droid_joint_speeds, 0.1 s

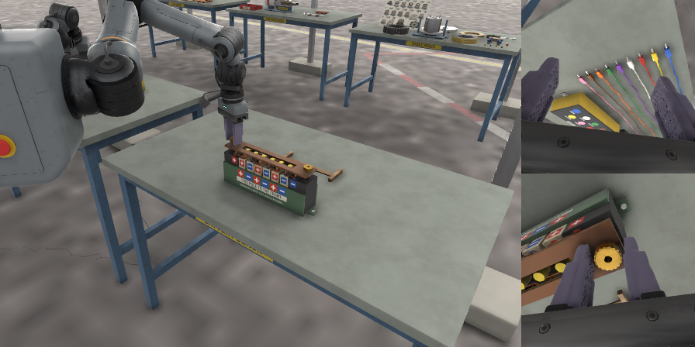R joints 112 -5 103 125 68 12 -147, 285 -512 147, 0 0 -100, 89 45 0, 32. L joints 60 -16 -22 66 3 -109 27, 674 -11 268, 36 2 -93, -6 100 0, 94. Torso joints 365. Base. Camera -768 -415 660, 84 -15 -52, -17 -99 1

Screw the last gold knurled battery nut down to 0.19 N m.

[-0.01, -0.02, -0.01, 0.02, 0.01, 0.01, -0.29, 0.65, 0.00, 0.00, 0.00, 0.01, 0.00, -0.01, 0.00, 0.00, -0.003, 0.000, 0.000, 0.00]
